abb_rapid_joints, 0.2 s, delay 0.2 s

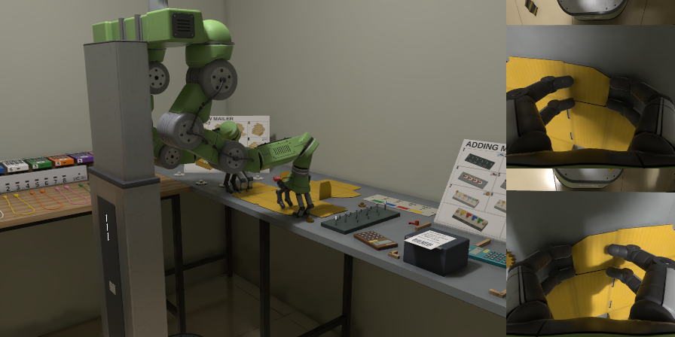R joints 4 -38 84 50 55 -119 -51, 431 -157 5, 0 25 -97, 1 97 25, 46, tips 18 -31 130, 18 30 131, -18 30 131, -18 -31 131. L joints 3 -23 54 75 66 -136 -38, 433 154 5, 0 -25 -97, 1 97 -25, 46, tips 18 32 130, 18 -30 131, -18 -30 131, -18 31 130. Torso joints 690. Base. Camera -642 -1294 510, 61 77 -22, 78 -62 -1
T_ROB_R: MoveAbsJ [3.5,-37.6,83.9,49.6,54.7,-118.9,-51.0], vmax, fine, tool0;
T_ROB_R: g_MoveTo 45.6;
T_ROB_R: Set_thumb [18.4,-31.5,130.4];
T_ROB_R: Set_index [18.4,30.1,130.7];
T_ROB_R: Set_middle [-18.4,30.1,130.7];
T_ROB_R: Set_ring [-18.4,-30.7,130.5];
T_ROB_L: MoveAbsJ [3.2,-23.1,54.4,75.2,66.3,-136.1,-38.2], vmax, fine, tool0;
T_ROB_L: g_MoveTo 46.0;
T_ROB_L: Set_thumb [18.4,31.9,130.3];
T_ROB_L: Set_index [18.4,-30.1,130.7];
T_ROB_L: Set_middle [-18.4,-30.5,130.6];
T_ROB_L: Set_ring [-18.4,31.2,130.5];
Set_torso [690.1];
Set_base [0.0,0.0,0.0];

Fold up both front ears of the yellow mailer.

T_ROB_R: MoveAbsJ [2.5,-38.3,85.0,49.9,54.4,-119.5,-49.6], vmax, fine, tool0;
T_ROB_R: g_MoveTo 44.7;
T_ROB_R: Set_thumb [18.4,-30.0,130.7];
T_ROB_R: Set_index [18.4,30.3,130.8];
T_ROB_R: Set_middle [-18.4,30.3,130.8];
T_ROB_R: Set_ring [-18.4,-30.3,130.7];
T_ROB_L: MoveAbsJ [2.1,-23.9,55.5,75.3,66.4,-137.0,-36.6], vmax, fine, tool0;
T_ROB_L: g_MoveTo 43.9;
T_ROB_L: Set_thumb [18.4,29.3,130.4];
T_ROB_L: Set_index [18.4,-30.4,130.8];
T_ROB_L: Set_middle [-18.4,-30.4,130.6];
T_ROB_L: Set_ring [-18.4,29.8,130.7];
